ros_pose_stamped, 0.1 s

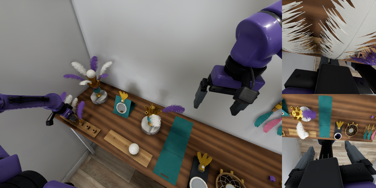R 401 -138 447, 0 0 -100, 0 -100 0, 94. L 440 548 53, 16 -4 -99, -25 -97 0, 9. Base. Camera 128 20 740, 66 17 -73, 24 -97 0
right_pose: {position: {x: 0.4010, y: -0.1383, z: 0.4474}, orientation: {x: 1.000, y: -0.001, z: 0.000, w: 0.000}}
right_gripper: {position: 0.0940}
left_pose: {position: {x: 0.4400, y: 0.5481, z: 0.0534}, orientation: {x: 0.988, y: -0.127, z: 0.082, w: 0.010}}
left_gripper: {position: 0.0092}
base: {forward: 0.0000, left: 0.0000, turn_left: 0.000}

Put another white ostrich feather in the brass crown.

right_pose: {position: {x: 0.4010, y: -0.1384, z: 0.4473}, orientation: {x: 1.000, y: -0.001, z: 0.001, w: 0.000}}
left_pose: {position: {x: 0.4376, y: 0.5487, z: 0.0576}, orientation: {x: 0.984, y: -0.127, z: 0.124, w: 0.015}}
left_gripper: {position: 0.0071}
